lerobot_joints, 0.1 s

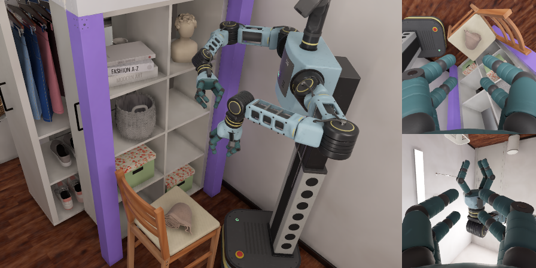R joints 84 25 -90 98 -40 35 26, 406 156 1255, -20 91 -35, -97 -23 -4, 26, tips 19 -21 131, 19 21 131, -19 21 131, -19 -21 131. L joints 46 99 -47 136 -85 74 39, 357 309 1161, 15 -15 -98, 99 2 15, 35, tips 19 25 131, 19 -25 131, -19 -25 131, -19 25 131. Torso joints 882. Camera 480 1270 1955, -3 -79 -61, -100 -2 9
{"right_j1.pos": 84.2, "right_j2.pos": 25.5, "right_j3.pos": -89.8, "right_j4.pos": 97.6, "right_j5.pos": -40.1, "right_j6.pos": 35.0, "right_j7.pos": 25.9, "right_grip.pos": 23, "right_thumb_x.pos": 18.6, "right_thumb_y.pos": -21.1, "right_thumb_z.pos": 130.9, "right_index_x.pos": 18.6, "right_index_y.pos": 20.9, "right_index_z.pos": 131.1, "right_middle_x.pos": -18.6, "right_middle_y.pos": 20.9, "right_middle_z.pos": 131.1, "right_ring_x.pos": -18.6, "right_ring_y.pos": -20.9, "right_ring_z.pos": 131.1, "left_j1.pos": 46.2, "left_j2.pos": 98.5, "left_j3.pos": -46.5, "left_j4.pos": 135.6, "left_j5.pos": -84.7, "left_j6.pos": 73.6, "left_j7.pos": 39.4, "left_grip.pos": 31, "left_thumb_x.pos": 18.6, "left_thumb_y.pos": 25.5, "left_thumb_z.pos": 130.7, "left_index_x.pos": 18.6, "left_index_y.pos": -25.5, "left_index_z.pos": 131.3, "left_middle_x.pos": -18.6, "left_middle_y.pos": -25.4, "left_middle_z.pos": 131.3, "left_ring_x.pos": -18.6, "left_ring_y.pos": 24.9, "left_ring_z.pos": 130.8, "t1.pos": 881.8}

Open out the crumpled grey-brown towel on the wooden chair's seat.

{"right_j1.pos": 100.7, "right_j2.pos": 16.5, "right_j3.pos": -99.7, "right_j4.pos": 91.3, "right_j5.pos": -55.4, "right_j6.pos": 57.2, "right_j7.pos": 38.4, "right_grip.pos": 23, "right_thumb_x.pos": 18.6, "right_thumb_y.pos": -21.2, "right_thumb_z.pos": 130.2, "right_index_x.pos": 18.6, "right_index_y.pos": 21.1, "right_index_z.pos": 131.5, "right_middle_x.pos": -18.6, "right_middle_y.pos": 21.1, "right_middle_z.pos": 131.5, "right_ring_x.pos": -18.6, "right_ring_y.pos": -21.2, "right_ring_z.pos": 131.5, "left_j1.pos": 46.1, "left_j2.pos": 98.5, "left_j3.pos": -46.5, "left_j4.pos": 135.6, "left_j5.pos": -84.7, "left_j6.pos": 73.5, "left_j7.pos": 39.5, "left_grip.pos": 32, "left_thumb_x.pos": 18.6, "left_thumb_y.pos": 24.8, "left_thumb_z.pos": 131.3, "left_index_x.pos": 18.6, "left_index_y.pos": -25.9, "left_index_z.pos": 131.5, "left_middle_x.pos": -18.6, "left_middle_y.pos": -25.9, "left_middle_z.pos": 131.5, "left_ring_x.pos": -18.6, "left_ring_y.pos": 25.9, "left_ring_z.pos": 131.5, "t1.pos": 882.3}
